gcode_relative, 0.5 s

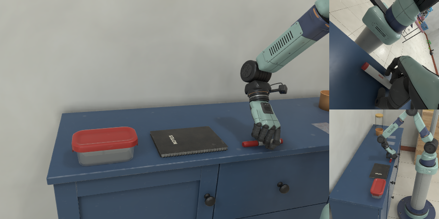R 76 -357 -2, 14 1 -99, 0 100 1, 18, tips 17 23 107, 17 70 107, 6 43 70, -10 41 61, -22 40 55. Camera 570 279 406, -25 -90 -37, -97 25 3

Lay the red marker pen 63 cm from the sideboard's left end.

G91 G1 X-0.1 Y-0.4 Z50.0 A0.0 B0.0 C0.0 S27.8
M100 (thumb) -2.0 -8.6 3.7
M100 (index) -1.7 8.7 3.5
M100 (middle) 0.0 0.7 1.3
M100 (ring) 0.1 0.2 2.4
M100 (little) -0.4 0.0 1.5
